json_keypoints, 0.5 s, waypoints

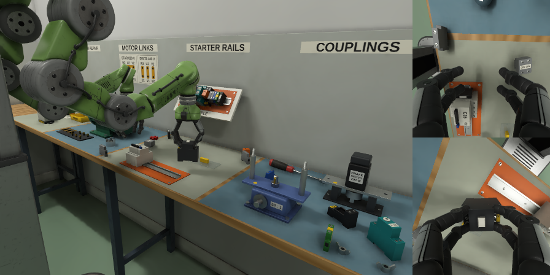R 439 -205 120, 0 -1 -100, -55 83 -1, 37, tips 19 -26 145, 18 27 145, -18 27 145, -18 -26 145. L 422 134 100, 0 0 -100, 100 0 0, 61, tips 19 38 147, 18 -39 147, -18 -39 147, -18 38 147. Base. Camera -260 -833 439, 75 58 -30, 62 -79 1
{"right": {"points": [439.0, -204.1, 240.0, 454.6, -228.8, 120.2, 423.4, -181.6, 119.8], "thumb": [18.5, -25.8, 145.2], "index": [18.4, 26.7, 145.2], "middle": [-18.4, 26.8, 145.3], "ring": [-18.4, -25.8, 145.4]}, "left": {"points": [422.3, 133.5, 219.8, 462.1, 133.5, 99.6, 381.5, 133.8, 100.0], "thumb": [18.5, 38.0, 146.6], "index": [18.4, -38.5, 146.7], "middle": [-18.4, -38.6, 146.7], "ring": [-18.4, 38.3, 146.7]}, "base": [0.0, 0.0, 0.000]}

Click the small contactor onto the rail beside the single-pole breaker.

{"right": {"points": [399.3, -123.5, 242.8, 418.3, -130.6, 122.7, 379.1, -116.5, 122.9], "thumb": [18.5, 13.9, 122.9], "index": [18.4, -27.8, 109.6], "middle": [-18.4, -27.8, 108.7], "ring": [-18.4, 28.0, 108.7]}, "left": {"points": [422.2, 133.6, 219.8, 462.3, 133.7, 99.7, 381.2, 133.9, 100.0], "thumb": [18.5, 38.2, 146.6], "index": [18.4, -39.3, 146.8], "middle": [-18.4, -38.6, 146.8], "ring": [-18.4, 38.2, 146.8]}}
